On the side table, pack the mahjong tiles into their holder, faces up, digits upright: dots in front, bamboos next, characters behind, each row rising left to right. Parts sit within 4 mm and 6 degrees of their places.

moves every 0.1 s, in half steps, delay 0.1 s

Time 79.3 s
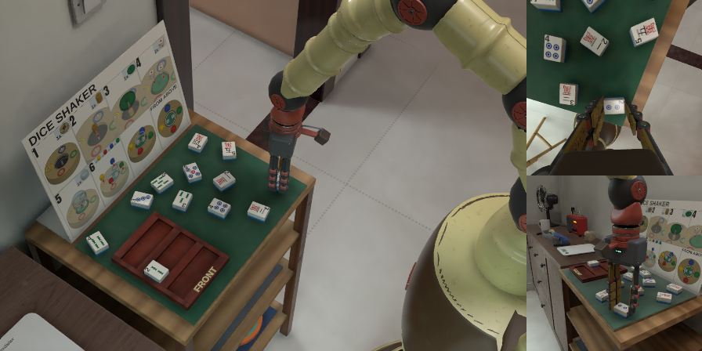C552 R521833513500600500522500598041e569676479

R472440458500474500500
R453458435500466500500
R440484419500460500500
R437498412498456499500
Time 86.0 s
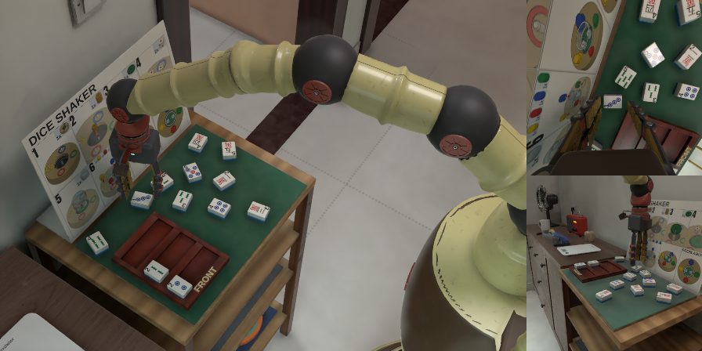C552 R445830499501600500598499479054e532707469

R504498502
hold
hold
R503506503
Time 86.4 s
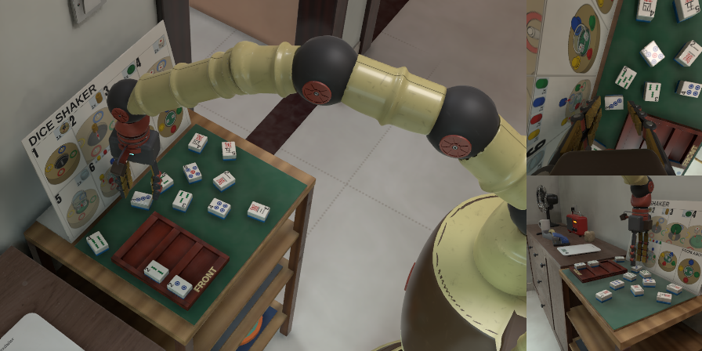C552 R445830499500600500597500476054e532708469

R504516506500502500500
R505524504
R503522503500500500482
R502512501
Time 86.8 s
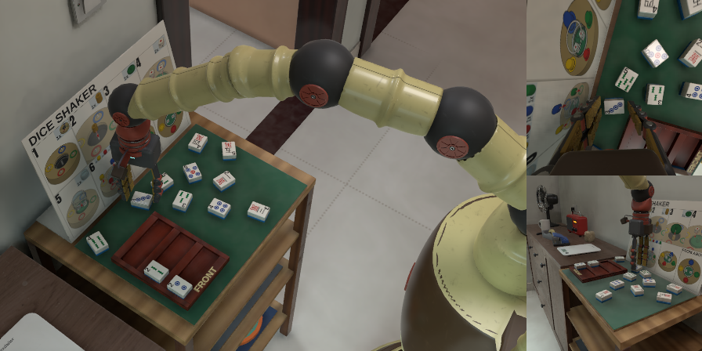C552 R445835500500600500597500476054e531711470

R502504501
hold
hold
hold
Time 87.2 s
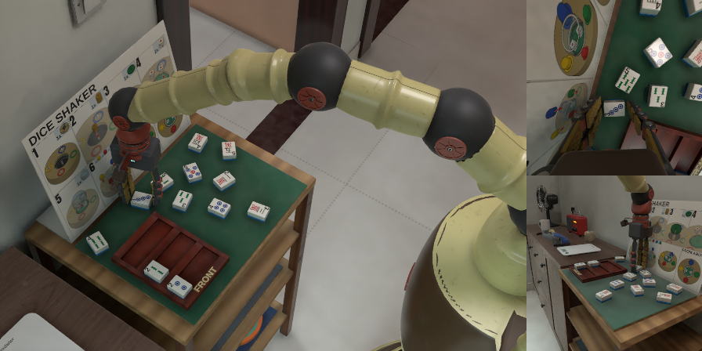C552 R445836500500600500597500476050e531712470

hold
hold
hold
R503482499499500502493
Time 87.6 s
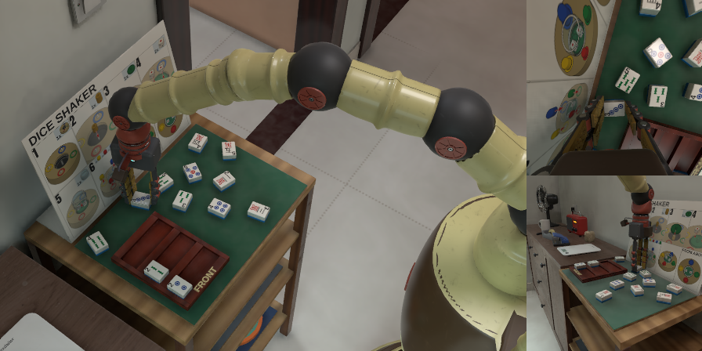C552 R445836500500600500597500476041e531712470

R505466498499500502504
R513446484500504500500
R527440466499510497500
R539454442500514500500
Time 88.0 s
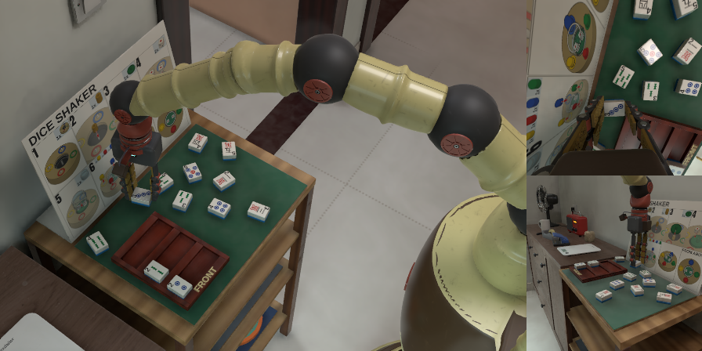C552 R446829497500600500596500474041e533706469

R549480423500516500500
R554496414499516497500
R554496414499516497500
R556498417498516499500
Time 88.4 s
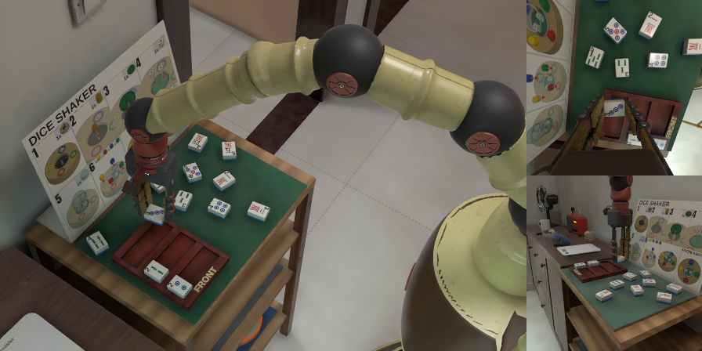C552 R458825478500600501592500461041e540691458

R556496417498518499500
R555496419498518499500
R551496422498516499500
R542500433498512499500
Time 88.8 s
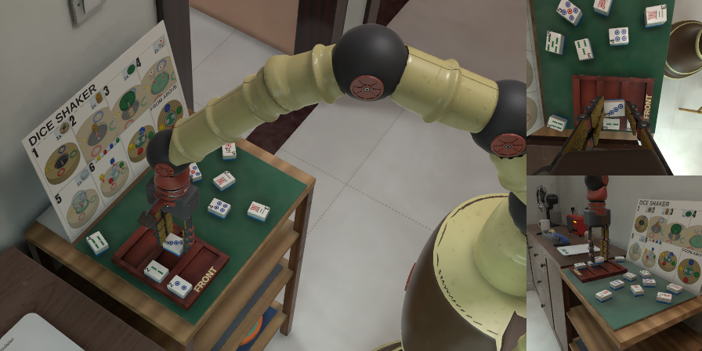C552 R469825460499600501586501449041e546683449

R535502447498510499500
R524506467498506499500
R514506482498504499500
R507506492
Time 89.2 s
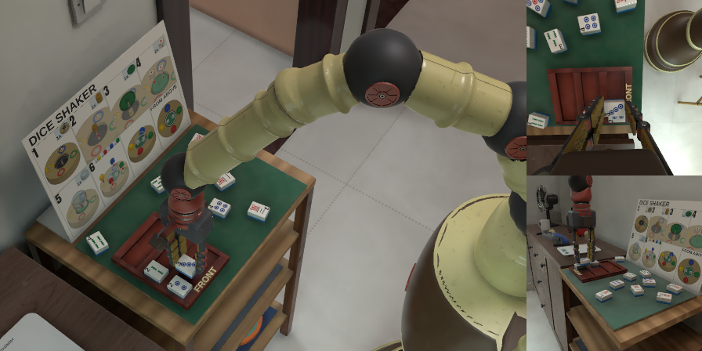C552 R474827452500600500584500445041e548681445

R503502499
R502500501
hold
hold
R504496502
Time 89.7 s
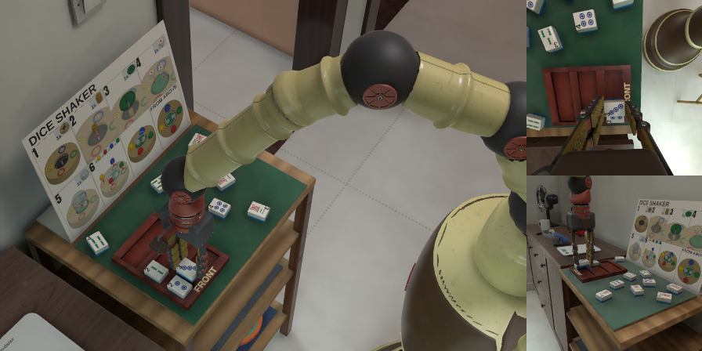C552 R474828451500600500583500445041e547682445

R504500502
R504504502
R502506501
R502506501
R502506501
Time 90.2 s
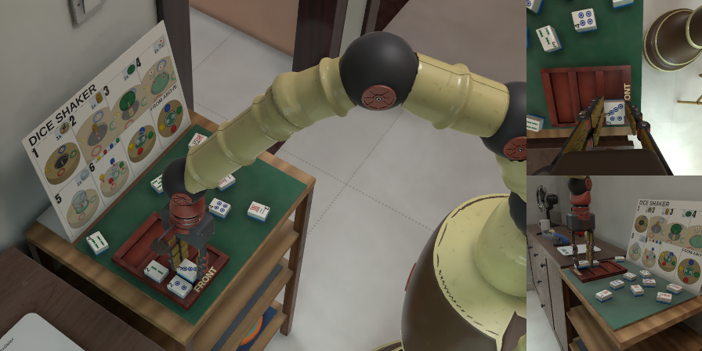C552 R474829452500600500583500445041e547683445

R503508499
R503508499
R501508498
R500506500
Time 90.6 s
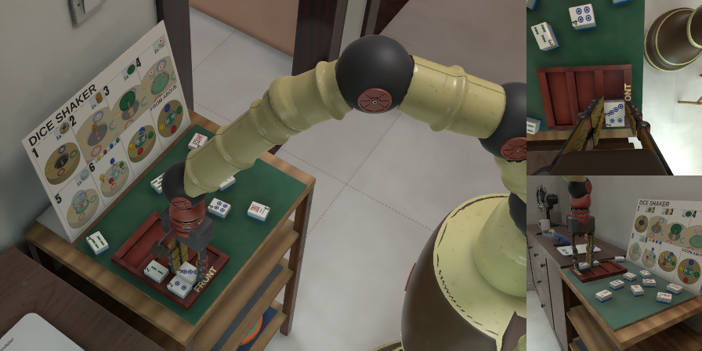C552 R474832451500600500583500445041e546685445

R502506501
R502506501
R502504501
hold
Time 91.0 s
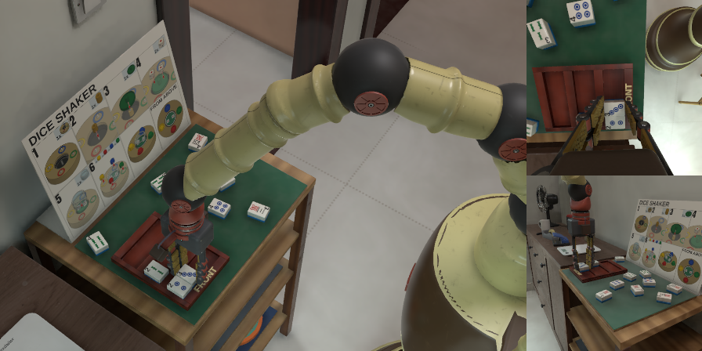C552 R474834451500600500583500445041e545686445

hold
R502498501500500500510
R502498501500500500507
Re487500499
hold
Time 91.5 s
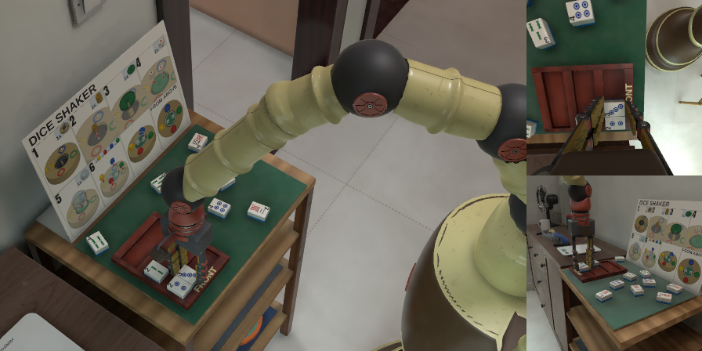C552 R474834451500600500583500445041e544686445

hold
hold
hold
hold
R504488502500500500506
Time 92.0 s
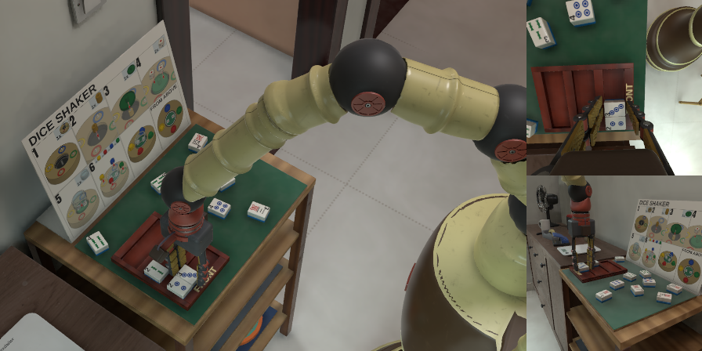C552 R473834451500600500583500445048e544686445

R504472502500496500500
R505464509499478502500
R508466523499450502500
R514476534500430500500
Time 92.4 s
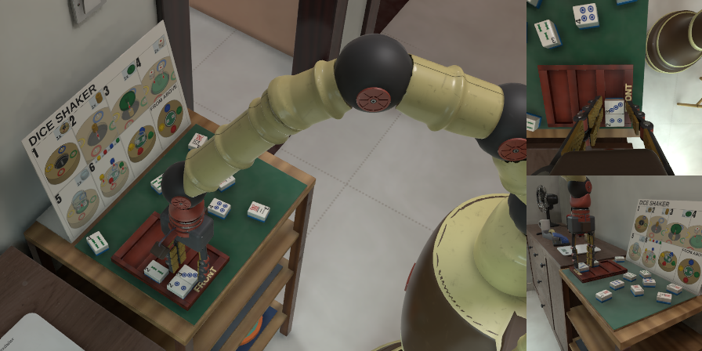C552 R474830452500600500587500451048e546683445

R515486538501424498500
R514494540503422499500
R513496538502420501500
R515496538500420500500
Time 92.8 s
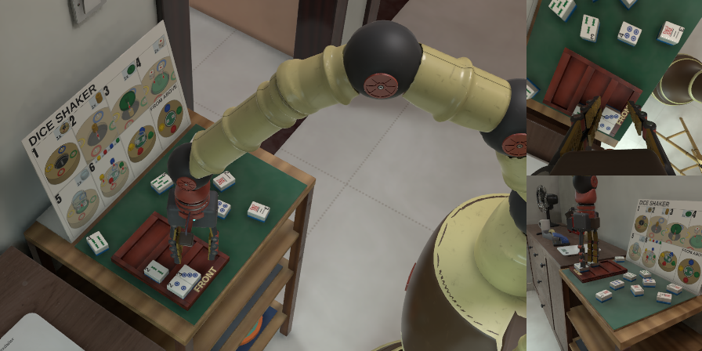C552 R476827460500600500600500504054e548681449

R516496539500420500500
R515496538500420500500
R515496538502420501500
R515498538502420501500
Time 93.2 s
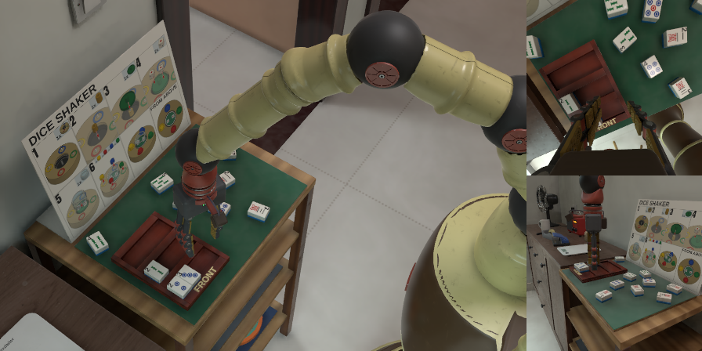C552 R479827468500600499580501560054e550680453

R516498539502422501500
R515496538501422498500
R514496540501420498500
R514496540502420501500
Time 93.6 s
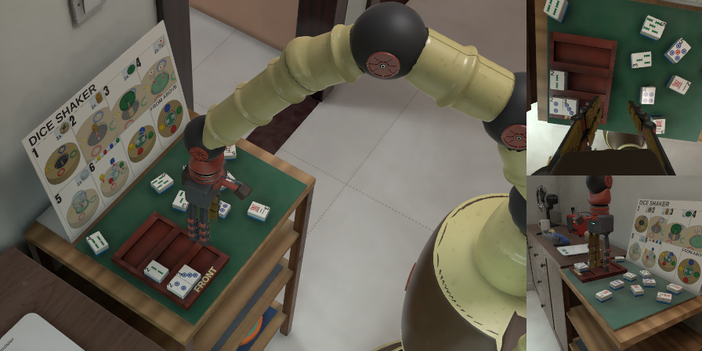C552 R482827476500600500532500595054e551680458

R515496538502420501500
R515496536502420501500
R515498538500420500500
R515500538500422500500
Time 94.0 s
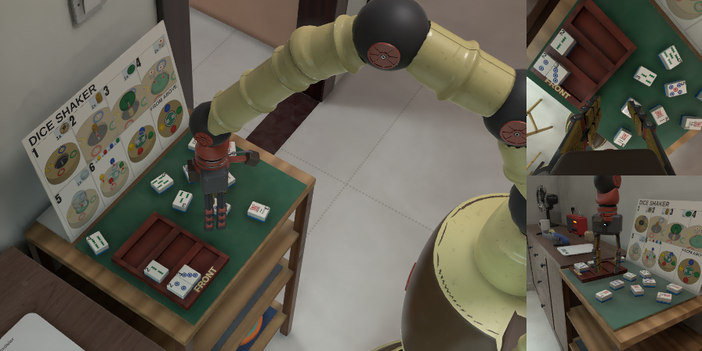C552 R484827484500600500473500596054e553680462

R515500538502422501500
R514502536502428501500
R512504529500438500500
R509508521500454500500
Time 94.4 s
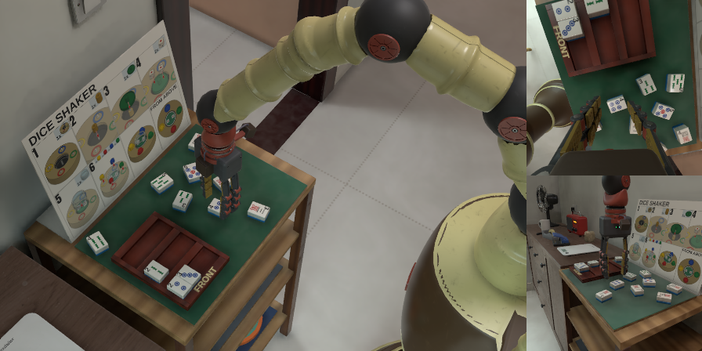C552 R487828492500600500425500566054e554681466

R504508512502470501500
R504504506502484501500
R504500502
hold
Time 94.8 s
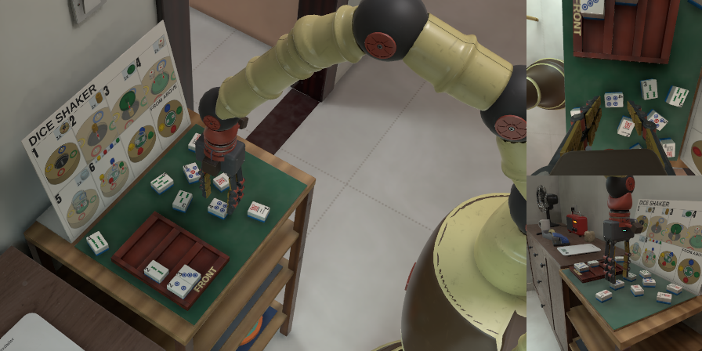C552 R488830495500600500410500544054e553682468

hold
R502506501500498500500
R503516499
R503524499500498500500
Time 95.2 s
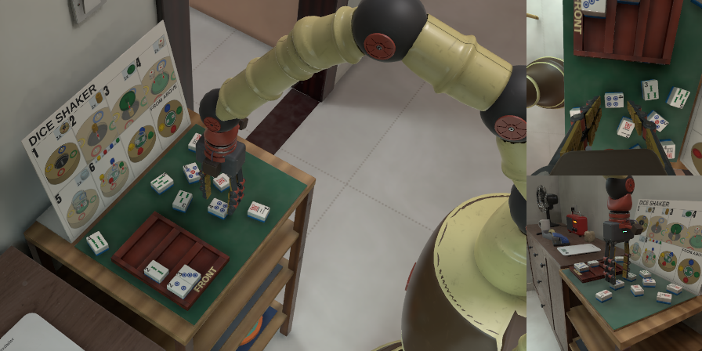C552 R488832495500600500410500543054e553682468

R502522501500498500482
R504514502
R504504500
hold
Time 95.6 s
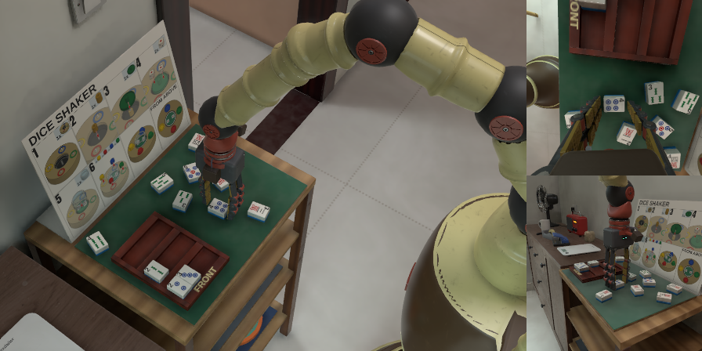C552 R488836495500600500409500543054e551686469

hold
R504498502
hold
hold
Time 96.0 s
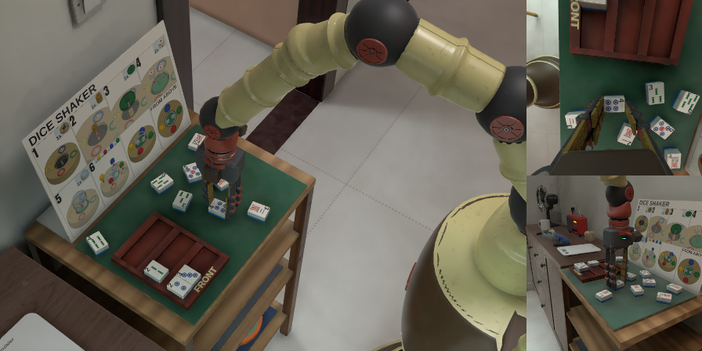C552 R488836495500600500410500543041e551686469

R502498501500500500493
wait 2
R502484501
R502466496500502500500
R496444477499504502504
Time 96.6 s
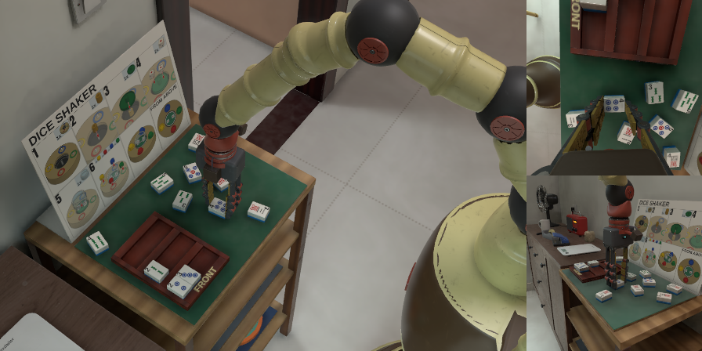C552 R488834495500600500410500543041e551685469

R491438453499506502500
R483456426500508500500
R478484407499510497500
R474496401498510499500
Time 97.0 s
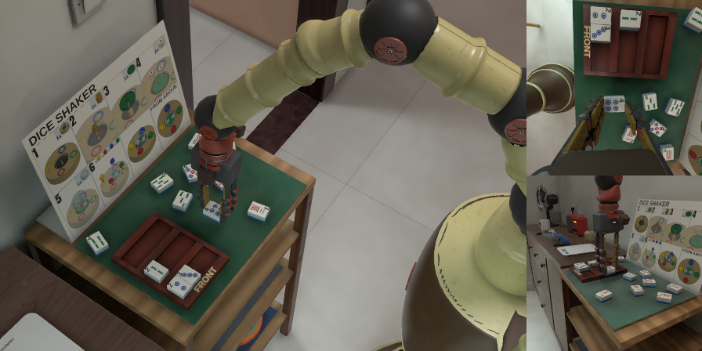C552 R485825483500600500412500548041e554678462

R475498403499510502500
R480498416499510502500
R487500432497508501500
R491504458
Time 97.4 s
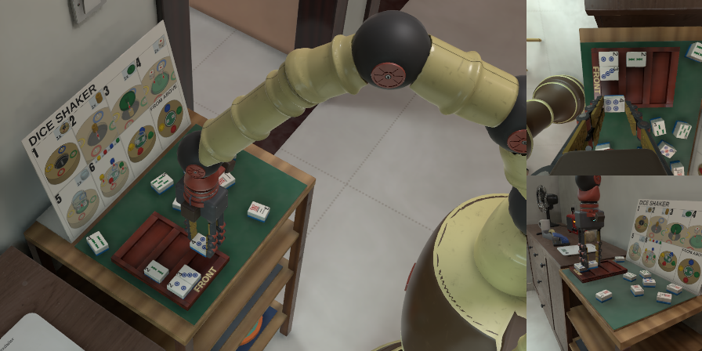C552 R479826461500600501416500555041e551679450

R496508477
R499506491
R501504498500502500500
hold
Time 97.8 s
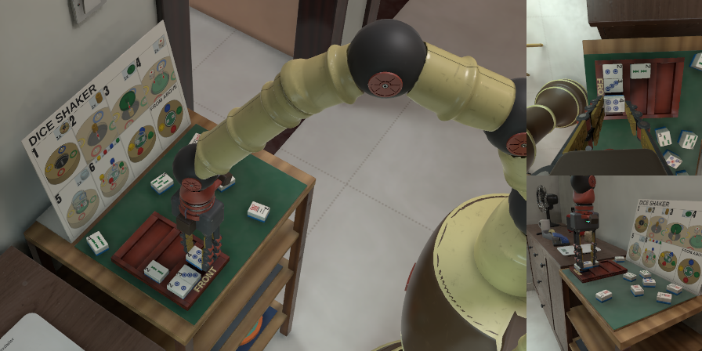C552 R478827458500600500416500555041e550680448

hold
hold
R504498502500498500500
R504502502500496500500
R502506501
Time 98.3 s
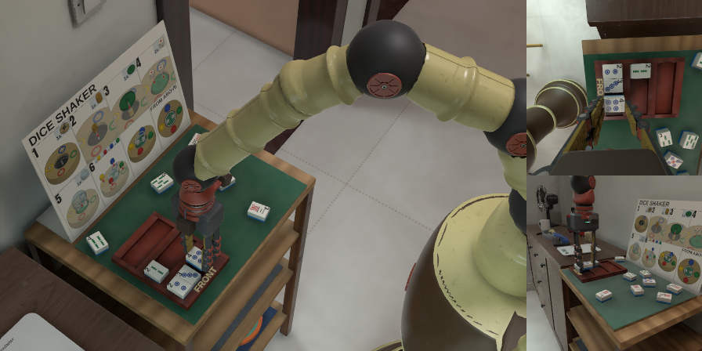C552 R478828458500600500417500555041e549680448

R502508501
R503508499
R503508499
R503506499
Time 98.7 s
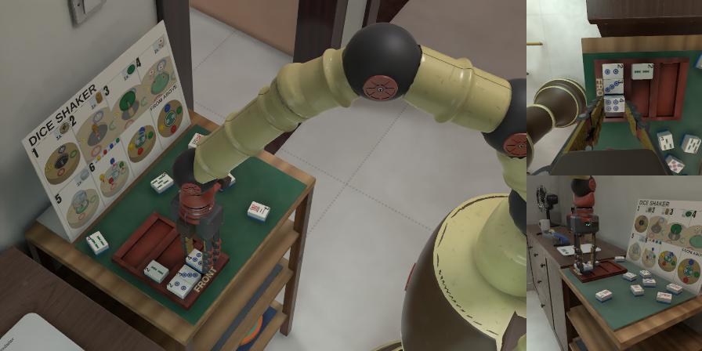C552 R478830458500600500416500554041e548682448

R503508499
R501508498
R501508498
R502506501
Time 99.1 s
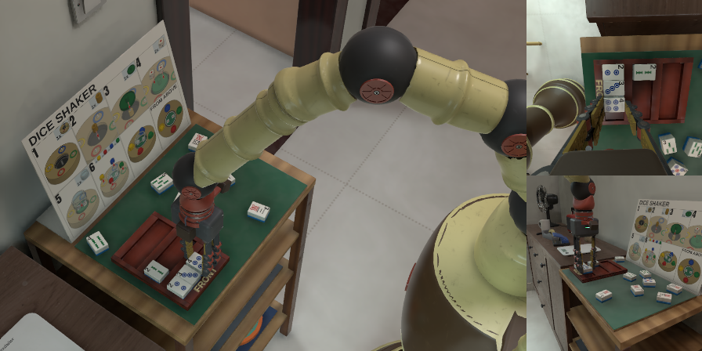C552 R478833458500600500416500554041e547684448

R504504502
R502500501
R502500501
hold
